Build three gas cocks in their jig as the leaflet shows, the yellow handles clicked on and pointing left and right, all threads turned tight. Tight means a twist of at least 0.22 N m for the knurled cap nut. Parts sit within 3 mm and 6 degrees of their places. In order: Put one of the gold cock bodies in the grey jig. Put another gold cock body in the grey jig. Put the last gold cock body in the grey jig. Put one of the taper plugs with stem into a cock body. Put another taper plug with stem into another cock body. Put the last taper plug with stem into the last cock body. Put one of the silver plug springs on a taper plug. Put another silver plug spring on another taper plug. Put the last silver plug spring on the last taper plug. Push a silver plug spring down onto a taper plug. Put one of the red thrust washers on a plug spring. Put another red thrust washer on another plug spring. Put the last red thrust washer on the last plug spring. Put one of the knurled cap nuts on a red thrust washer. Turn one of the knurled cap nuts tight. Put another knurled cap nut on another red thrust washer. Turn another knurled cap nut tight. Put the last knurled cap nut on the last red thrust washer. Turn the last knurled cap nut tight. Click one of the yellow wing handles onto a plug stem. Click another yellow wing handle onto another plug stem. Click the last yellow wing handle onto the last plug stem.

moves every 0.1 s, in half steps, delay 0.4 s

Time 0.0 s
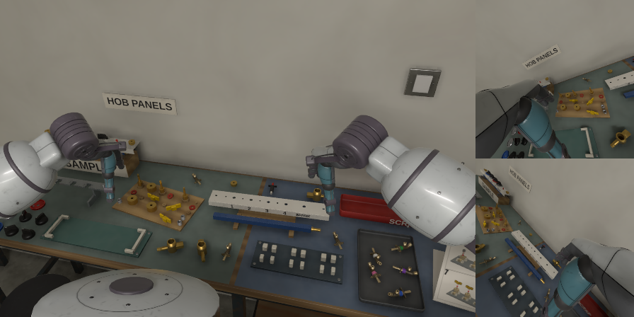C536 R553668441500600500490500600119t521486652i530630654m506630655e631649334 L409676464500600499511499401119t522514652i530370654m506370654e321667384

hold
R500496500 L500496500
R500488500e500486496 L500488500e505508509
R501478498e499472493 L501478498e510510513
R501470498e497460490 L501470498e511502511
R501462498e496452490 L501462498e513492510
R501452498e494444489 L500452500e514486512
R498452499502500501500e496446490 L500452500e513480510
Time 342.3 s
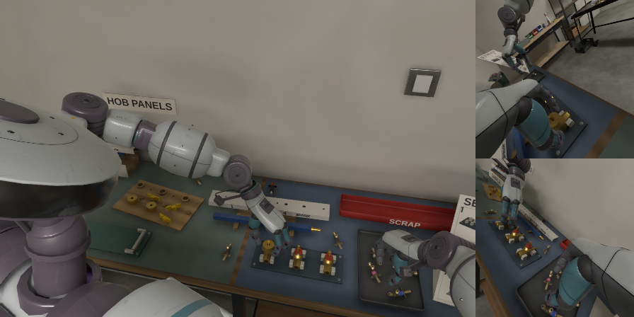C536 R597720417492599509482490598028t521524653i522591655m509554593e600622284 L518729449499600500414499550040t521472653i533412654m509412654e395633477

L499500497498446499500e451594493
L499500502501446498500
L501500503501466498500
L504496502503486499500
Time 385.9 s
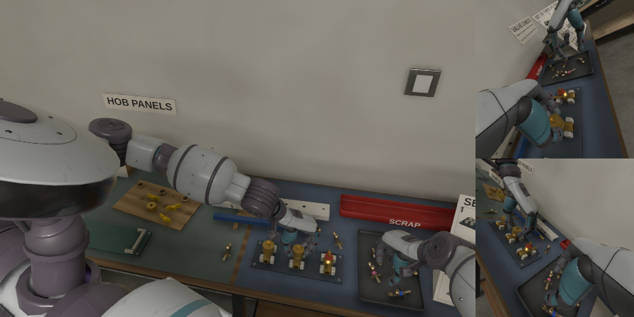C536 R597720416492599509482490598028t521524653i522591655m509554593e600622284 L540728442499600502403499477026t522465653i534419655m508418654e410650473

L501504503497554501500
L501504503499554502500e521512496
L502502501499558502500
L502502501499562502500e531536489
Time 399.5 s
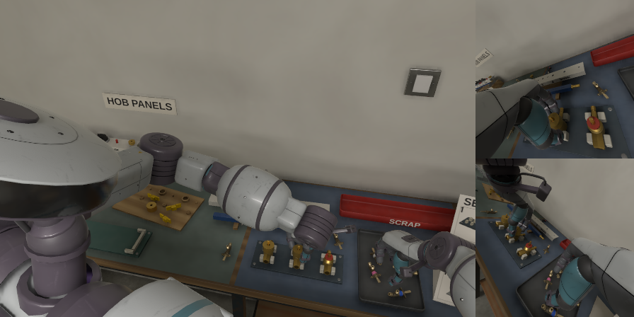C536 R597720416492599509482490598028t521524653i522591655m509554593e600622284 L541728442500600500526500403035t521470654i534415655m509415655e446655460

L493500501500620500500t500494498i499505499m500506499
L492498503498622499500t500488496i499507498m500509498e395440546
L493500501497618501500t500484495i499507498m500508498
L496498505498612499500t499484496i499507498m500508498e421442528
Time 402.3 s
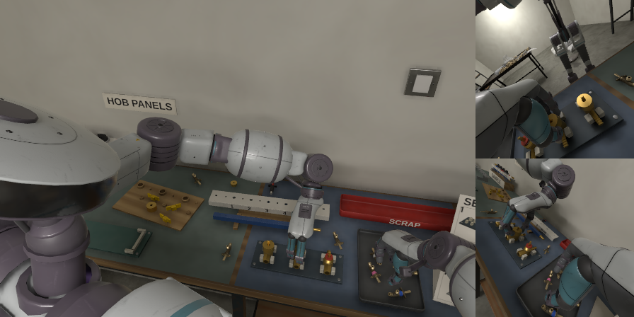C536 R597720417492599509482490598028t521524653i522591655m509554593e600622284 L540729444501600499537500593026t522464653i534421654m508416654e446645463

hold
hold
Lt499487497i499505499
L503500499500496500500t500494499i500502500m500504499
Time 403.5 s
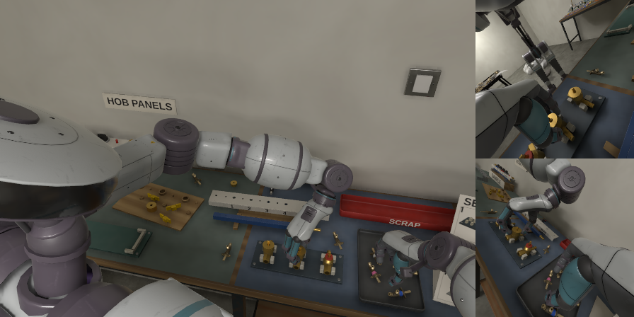C536 R597720416492599509482490598028t521524653i522591655m509554593e600622284 L540729443499600501557499582030t521466653i534419654m508414654e458643457

L496498498498396495500i500499499m500502500
L496496498498410495500t501501500i500498500e417468529
L497498497498420495500t501502500
L501496498499434497500e462446515
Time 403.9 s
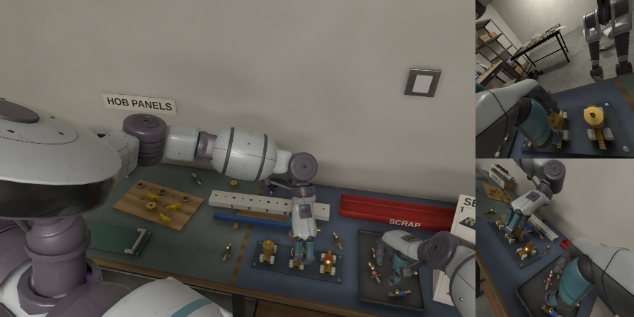C536 R597720417492599509482490598028t521524653i522591655m509554593e600622284 L540729443498600501474498597037t521469653i533415655m508410655e436645468

L500500496499446497500e487436510
L501500498499454497500e502428505
L498502499501458498500m501500500
L498500499501458498500i500499500e504454500
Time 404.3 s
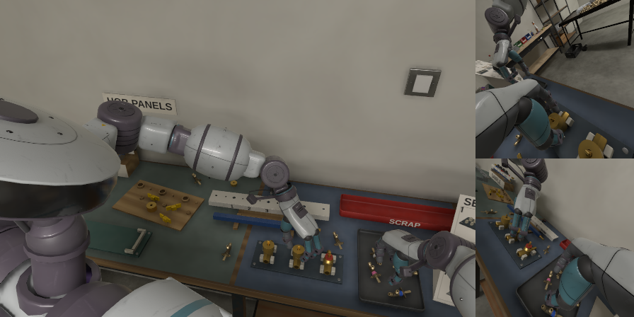C536 R597719417492599509482490598028t521524653i522591655m509554593e600622284 L540728443499600501422499563038t521471653i533413654m508412655e419638474

L499498497500458500500e488496502
L499500497498454499500e470546505
L501500498501450498500
L500500500501446498500
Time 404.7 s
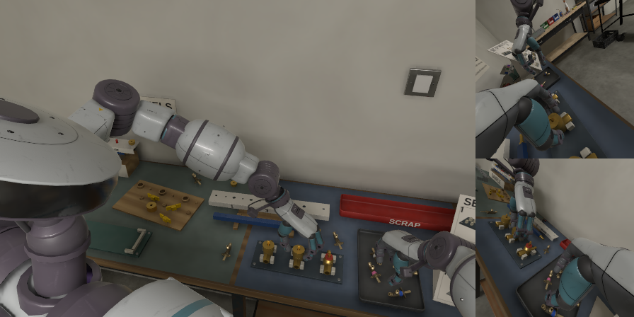C536 R597720416492599509482490598028t521524653i522591655m509554593e600622284 L540729443499600501406499534039t521472653i533413655m509412655e418624475

L502496501501446498500
L503500499501438498500
L503500497502422501500e518562488
L503500497502408501500
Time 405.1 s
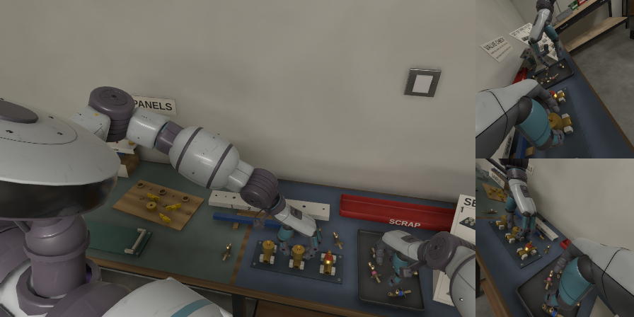C536 R597720417492599509482490598028t521524653i522591655m509554593e600622284 L539729442499600500400499501039t521471653i533412655m509412654e414629476

L505498498503396499500e566556475
L503502497503386499500e590556465
L505500498502378501500e607556455
L503500497501378503500
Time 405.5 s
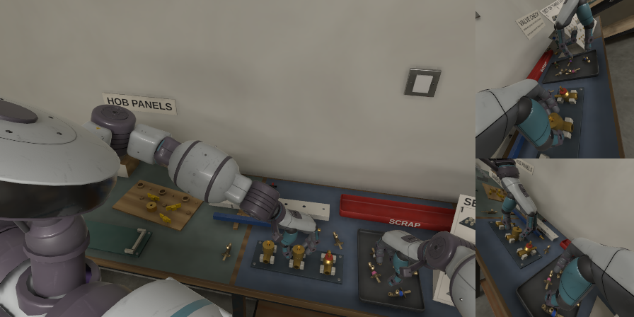C536 R597720416492599509482490598028t521524653i522591655m509554593e600622284 L540728442499600499412499453039t521471653i533412655m509412654e413641474

L502502496502392505500e599546448
L502502496502414505500e589498461
L501500498503448503500e560474479
hold
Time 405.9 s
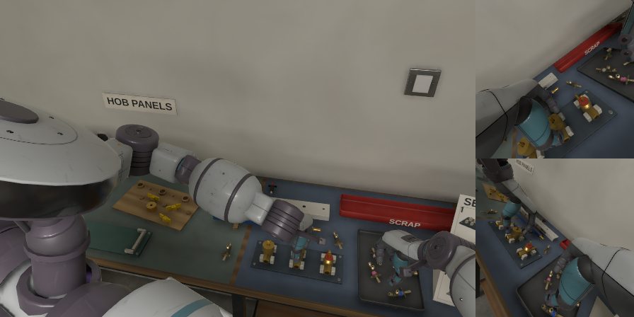C536 R597720416492599509482490598028t521524653i522591655m509554593e600622284 L540728442502600498475499403039t521471653i533412655m509412654e429653468

L496502498500496504500
hold
hold
L501502498500502500500t500499500i500501500m500502500
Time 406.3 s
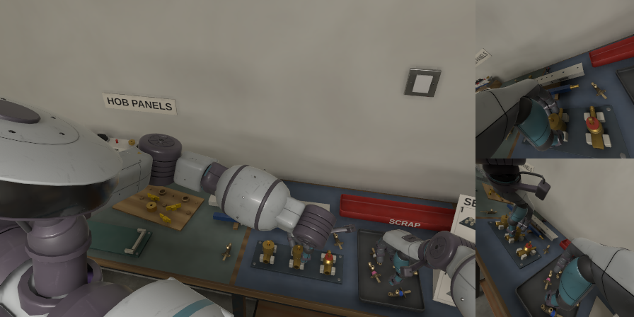C536 R597719417492599509482490598028t521524653i522591655m509554593e600622284 L541728442501600500526500403040t521471653i533412655m509412655e445656461

L501502498500506500500t500496500i500505500m500505500
L500500500500514500500m500505500
L497500501500530500500t500496500i500505500m499500500
L498500499500566500500t500497500i501500500m500499499e454460533
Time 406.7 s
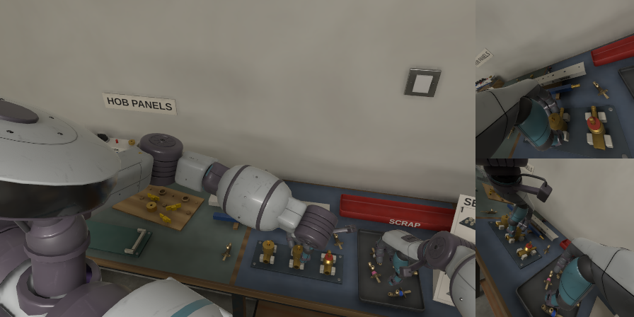C536 R597720416492599509482490598028t521524653i522591655m509554593e600622284 L541728442500600500527500404040t521471653i533412655m509412655e446656460

L498500499500600500500t500497501i500499500
L496498500499618502500t500497500m500499500e403436553
L493502501497622501500t500498500i500503500m500502500e396440548
L495500502498618499500t500493498i500506499m500505499
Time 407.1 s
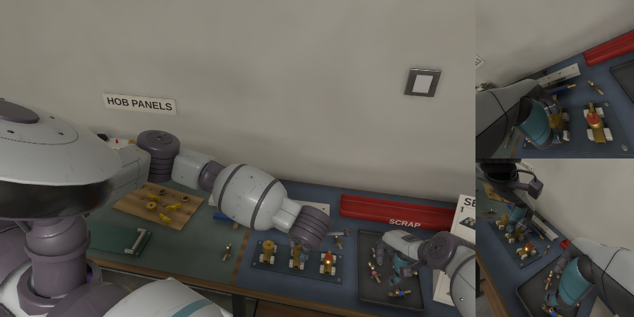C536 R597720417492599509482490598028t521524653i522591655m509554593e600622284 L540729442500600500510500401032t522467653i533416655m509414655e444654462

L496500505496612498500t501487496i499509498m500508498e414446530
L497500503496598498500t501486496i499508498
L498498504496582498500t500486496i499509498m499508498e469438511
L499500502496574500500
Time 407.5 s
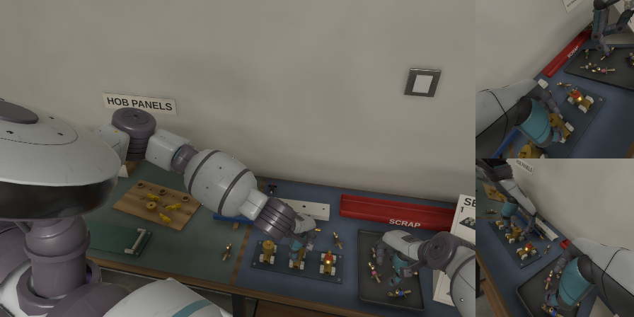C536 R597720416492599509482490598028t521524653i522591655m509554593e600622284 L540729442498600501433500425030t522465653i534417655m509413654e427642471

L499500502496566500500
L498500504498552499500
L500500504498542499500
L500500504497536501500
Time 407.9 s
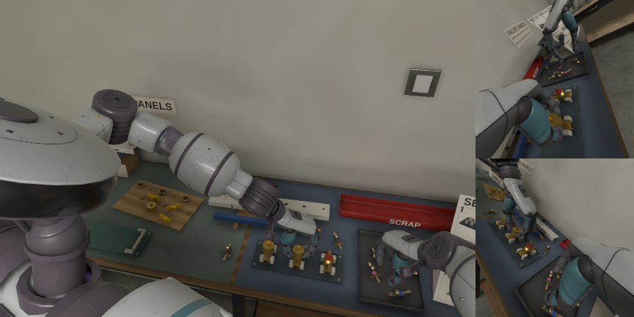C536 R597720416492599509482490598028t521524653i522591655m509554593e600622284 L539729442499600501401499483027t522464653i534418655m509415654e416631475

L502500505499534502500e504510500
L501500503499536502500e480560507
L499500502497538501500e471588508
L501500503498544499500e476598501
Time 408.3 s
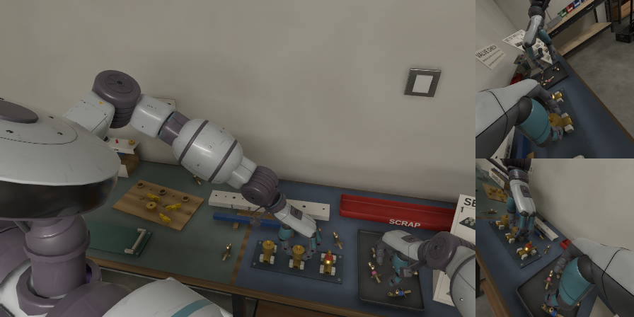C536 R597720416492599509482490598028t521524653i522591655m509554593e600622284 L540729442500600501402500520027t522464653i534419655m508416654e420618475

L501500503500554500500
L502500501500562500500
L504500502499566502500
L504500502499578502500e561540477
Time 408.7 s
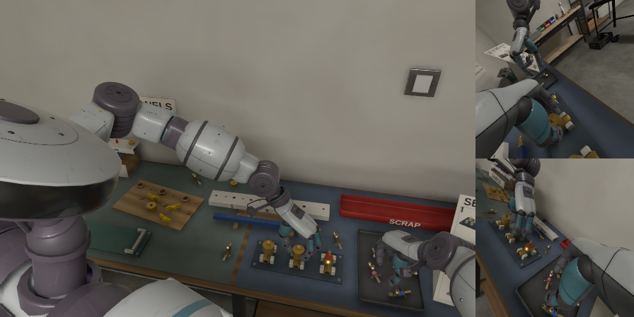C536 R597720416492599509482490598028t521524653i522591655m509554593e600622284 L540729443500600500411500545027t522464653i534419654m508416654e418626475

L504500502501592503500
L504500500501604503500e608516462
L504502500501614503500
L507500499503620503500e631492444
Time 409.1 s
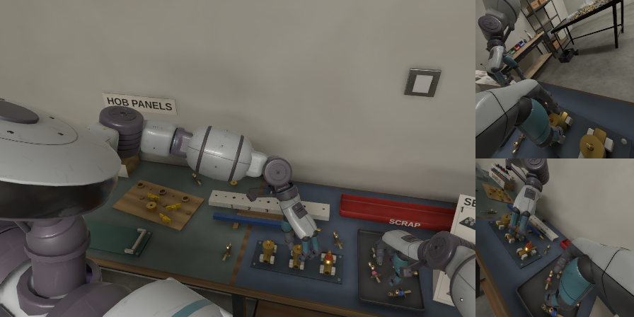C536 R597720416492599509482490598028t521524653i522591655m509554593e600622284 L539729443500600500439500579027t522464653i534419655m508416654e419642473

L507500499503622503500
L507498499505614504500e610476442
L503500497505598504500
L503498497505568504500
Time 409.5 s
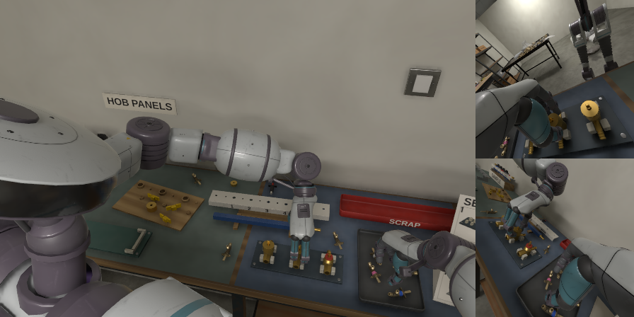C536 R597720417492599509482490598028t521524653i522591655m509554593e600622284 L540729443502600499511501599027t522464653i534419655m508416654e438646467

L503500499503534503500
hold
hold
hold
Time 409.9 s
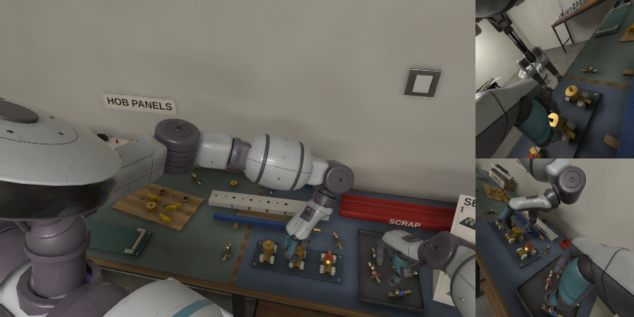C536 R597720416492599509482490598028t521524653i522591655m509554593e600622284 L540729443501600498576500565027t522464653i534419655m508416654e458643456

L502500501502498501500t500492498i499505499m501504499
L502500501502494501500t500498500i500501500m500501500e499492502
L500500500502484501500t500501500i500499500m500499500
L500500500501470498500
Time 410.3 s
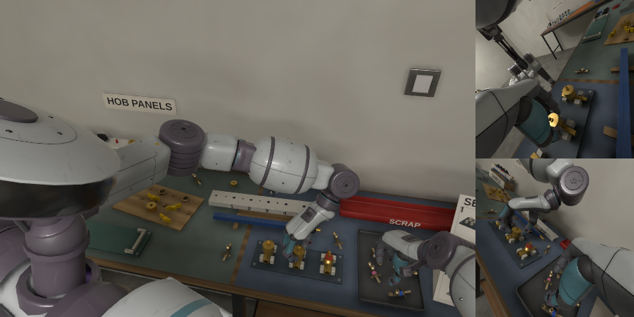C536 R597720417492599509482490598028t521524653i522591655m509554593e600622284 L541729443500600499582501558027t522464653i534419655m508416654e462643454

L499502502501436498500i500499500m500499500e454514529
L497502501501400498500t500501500i500499500m500499500e423516544
L495500502499382497500t500503500i500497500m500497500
L497498503499378497500t501504500m500497500e379510558
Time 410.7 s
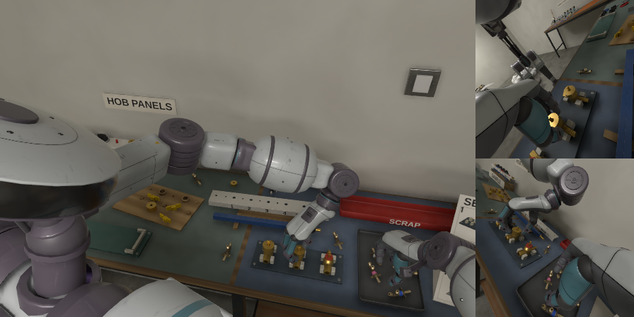C536 R597720416492599509482490598028t521524653i522591655m509554593e600622284 L541729443499600500577500564030t522466653i534418655m508415655e462642455

L495500502497378497500i499497500m500498500
L496498500498382495500t500502500m500500499e374490548
L496498498498396495500t499501500m500501500
L499496497498412495500t499501500e420466528
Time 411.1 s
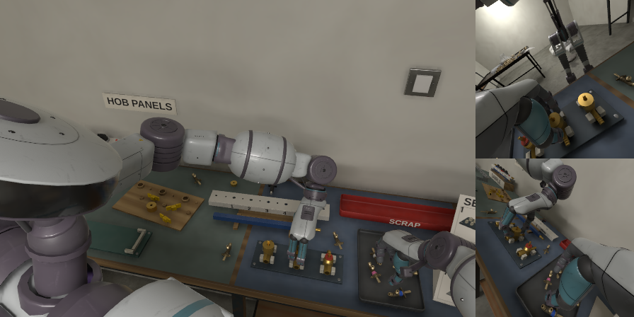C536 R597719417492599509482490598028t521524653i522591655m509554593e600622284 L541729443499600502517499598034t522468653i535415655m508413655e448645462

L497504497498420495500
L498500499500434496500m501500500
L501498498500448496500e480440511
L499500497501454498500e502426505
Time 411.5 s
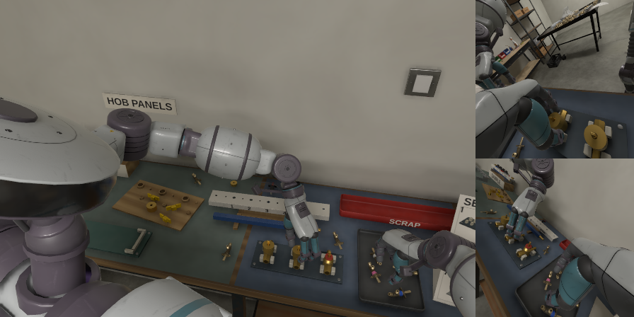C536 R597719417493599509482489598028t521524653i522591655m509554593e600622284 L540729443498600501442498581038t522471653i534413655m508412654e425643472

L498498499501456498500t500501500
L499498497501458498500e502454501
L499502497500456500500e488502504
L499502497500452500500e470554505
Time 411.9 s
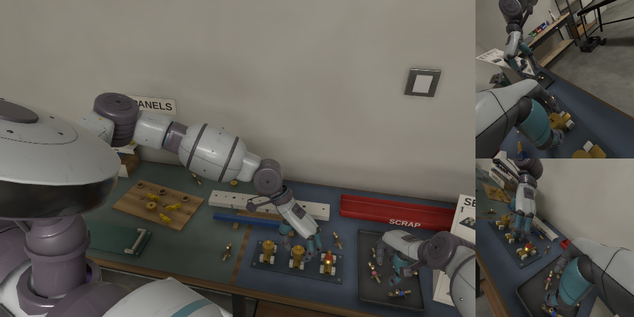C536 R597720417492599509482490598028t521524653i522591655m509554593e600622284 L540729443499600500412499548039t522471653i534413655m509413654e417633475

L500498500501448498500e460582503
L500498500501446498500
L502498501501444498500
L503498499501434498500
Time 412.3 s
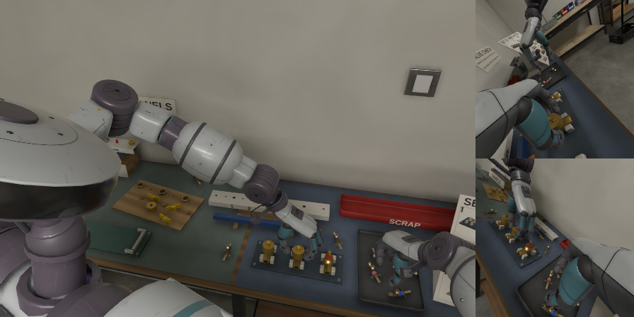C536 R597720416492599509482490598028t521524653i522591655m509554593e600622284 L540729442499600500402499518039t522472653i534413655m509413654e417624475

L503500497501418498500e521560485
L503500497503406499500
L505500498503394499500e572556471
L503502497502384501500
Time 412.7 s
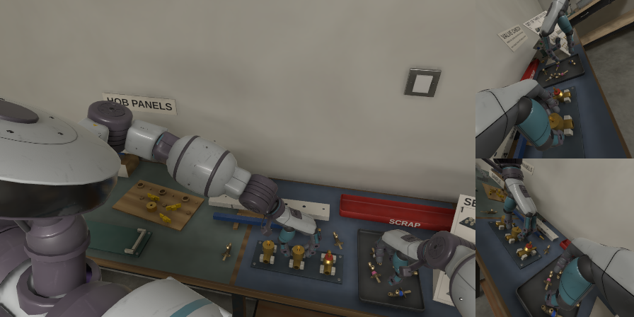C536 R597719417492599509482490598028t521524653i522591655m509554593e600622284 L539729442499600500402499479039t522472653i534413655m509413654e411639475

L503502497502382501500e607546455
L503502497501388503500e608536452
L503498499503400503500e597524453
L499502497502416505500e587496462
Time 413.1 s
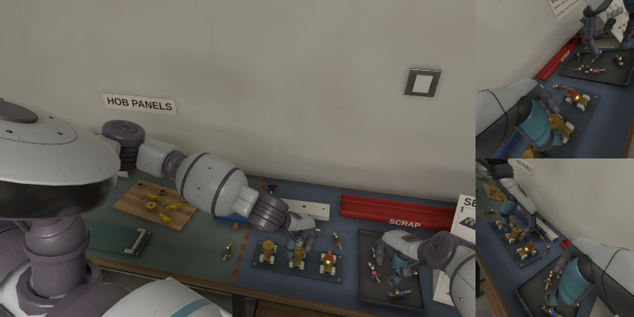C536 R597720416492599509482490598028t521524653i522591655m509554593e600622284 L540729442501600499439500421039t522472653i534413655m509413654e419651471

L498500499503446503500e558478479
hold
hold
hold
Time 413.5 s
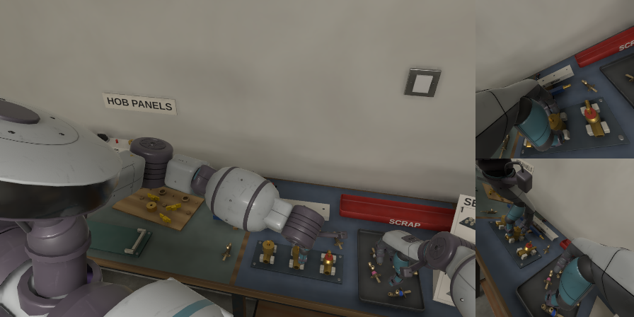C536 R597720416492599509482490598028t521524653i522591655m509554593e600622284 L541729442501600500511500401039t522472653i534413655m509413654e438660463

L500500500499502502500t500499500i500503500m500501500
L501500498499506502500t500495500i500506500m500505500
L501500498499514502500i500507500
L500500500500530500500i500507500m499500500
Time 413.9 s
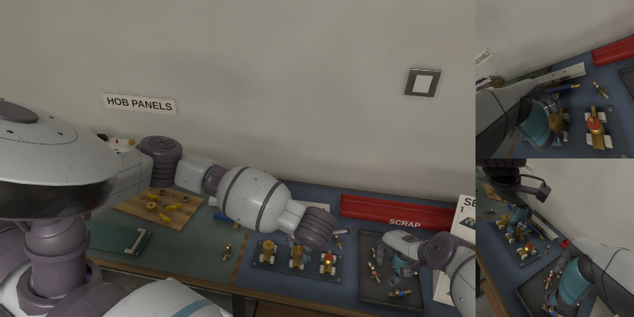C536 R597720416492599509482490598028t521524653i522591655m509554593e600622284 L541729442500600501527501404039t522472653i534413655m509412654e445657460

L497500501498566499500t500496500i500502499e453460537
L496500500498600499500
L496498500499618502500t500494499i499506499m500505499e403438553
L493498501499622502500t501486496i499510498m500510497e397438546
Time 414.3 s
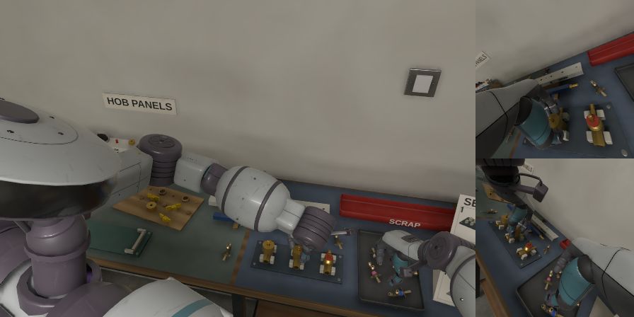C536 R597720416492599509482490598028t521524653i522591655m509554593e600622284 L541729442499600501520501402031t522468653i534418655m509415655e445656460

L495500502498618499500t501479493i498514496m500513496e402440540
L495502502496614498500
L495500502496598498500t500479494i498512497m500511497e440446521
L496500505496582500500i498512497
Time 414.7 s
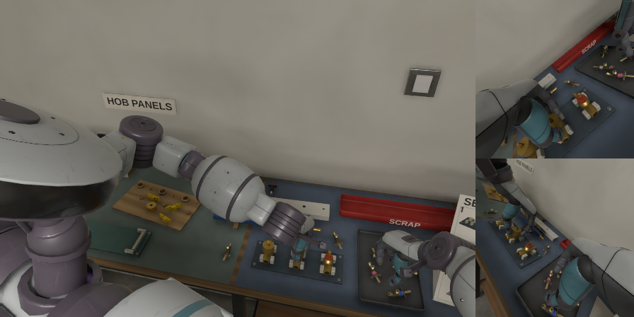C536 R597719416492599509482490598028t521524653i522591655m509554593e600622284 L540729442498600501451500413028t522466653i534420655m509415654e432647469

L496500505496572500500
L496502505497564501500e513428501
L498502506498552499500
L498502506497542501500
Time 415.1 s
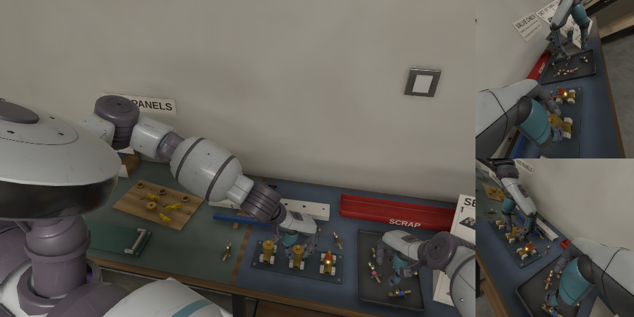C536 R597720416492599509482490598028t521524653i522591655m509554593e600622284 L540729442499600501405500470025t523464653i534422655m509417654e417635475

L498502506497538501500
L501502507499538502500e510500497
L502502505499538502500e488552504
L500502504499538502500e474586506
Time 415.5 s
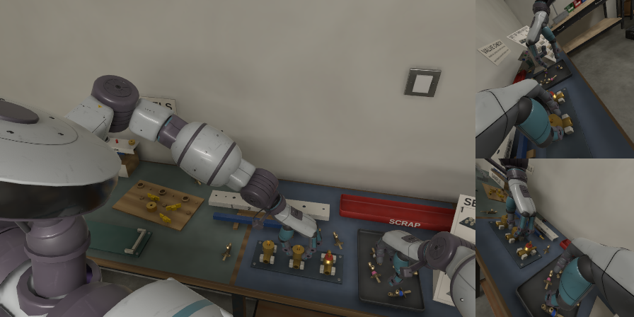C536 R597720416492599509482490598028t521524653i522591655m509554593e600622284 L540729442500600501401500513025t523464653i534422655m509417654e418621475

L500502504499546502500e474612500
L500502504499558502500
L500502504497564501500t499479494
L503502503499568502500
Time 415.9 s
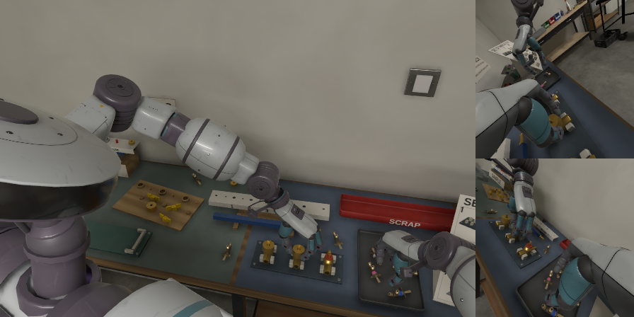C536 R597720416492599509482490598028t521524653i522591655m509554593e600622284 L540729442500600501408500539025t523464653i534422655m509417654e420621475

L503504503499572502500
L503502503499574502500e568526476
L503502503499566502500
L506502502501558503500
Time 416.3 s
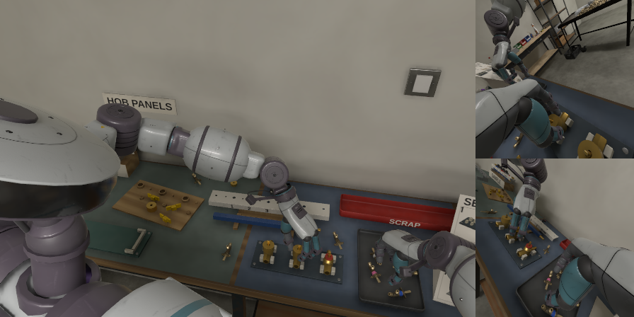C536 R597719416493599509482490598028t521524653i522591655m509554593e600622284 L540729443500600500432500573025t523464653i534422655m509417655e418640474

L504502502501554503500e564500476
L504502502501552503500
L504504502501552503500
L504504500501552503500
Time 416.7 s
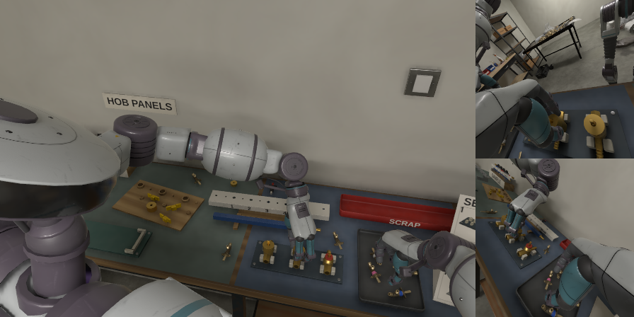C536 R597720417493599509482490598028t521524653i522591655m509554593e600622284 L540729443501600500474501597025t523465653i534422655m509417655e429646470

L504502500501552503500e561492473
L504502500501552503500t498479494m499511496
L504502500501552503500
L505502498502554501500
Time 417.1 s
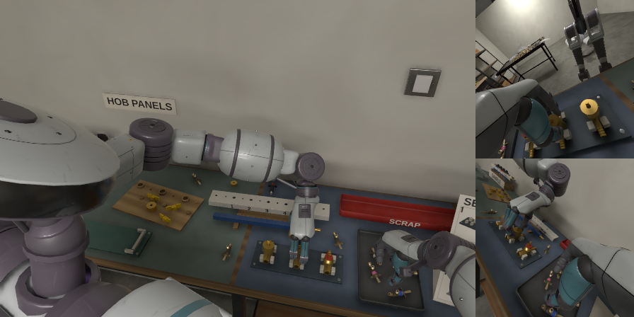C536 R597720416492599509482490598028t521524653i522591655m509554593e600622284 L540729443501600499511500599025t523465653i534422655m509417655e440647465

L505502498502554501500e549486475
L505502498502552501500
L506502496501552503500
L506502496501548503500
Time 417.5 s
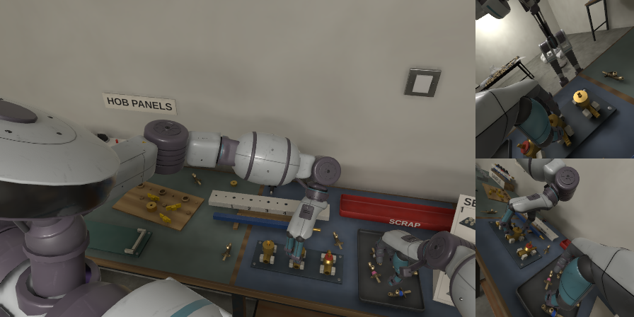C536 R597720416492599509482490598028t521524653i522591655m509554593e600622284 L540729443500600499547501588025t523465653i534422655m508417654e451646460

L505502498502530501500
L503502497
hold
hold
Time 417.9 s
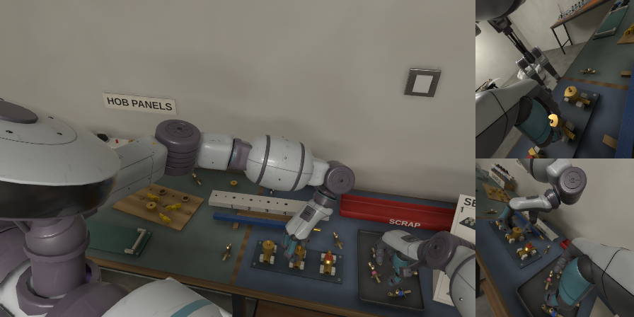C536 R597720416492599509482490598028t521524653i522591655m509554593e600622284 L540729443500600499576501565025t523465653i534422655m508417654e459644456

L502500501
hold
hold
hold
Lt498480494i499510497
